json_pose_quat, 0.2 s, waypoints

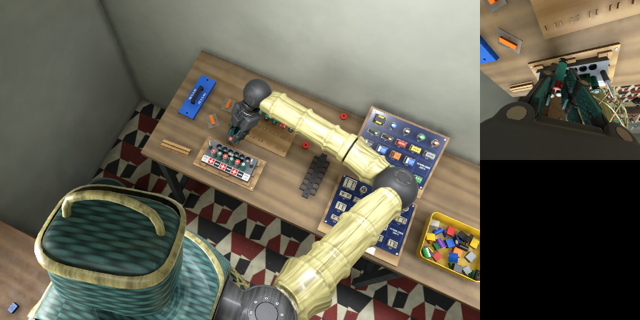R 625 35 916, -26 20 -95, -61 -79 0, 17. Base. Camera 64 -168 2269, 33 11 -94, 34 -94 1
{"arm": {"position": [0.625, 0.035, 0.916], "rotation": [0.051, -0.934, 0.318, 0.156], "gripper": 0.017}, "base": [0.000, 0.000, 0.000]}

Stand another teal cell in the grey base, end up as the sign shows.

{"arm": {"position": [0.617, 0.053, 0.917], "rotation": [0.086, -0.907, 0.348, 0.221], "gripper": 0.000}}
